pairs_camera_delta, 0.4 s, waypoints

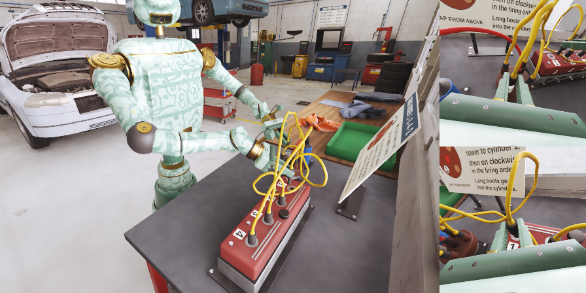R 235 83 695, 86 51 3, -23 44 -87, 20. L 296 -21 918, 45 75 -49, -87 24 -42, 15. Base. Camera 588, -2 -89 -46

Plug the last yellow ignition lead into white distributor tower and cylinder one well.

R: position x=+4 y=+2 z=+1 rotation rx=-0.1 ry=+0.0 rz=+0.0 grip=-20 | L: position x=+2 y=+4 z=-2 grip=-15 | base forward=+0 left=+0 turn_left=+0.0
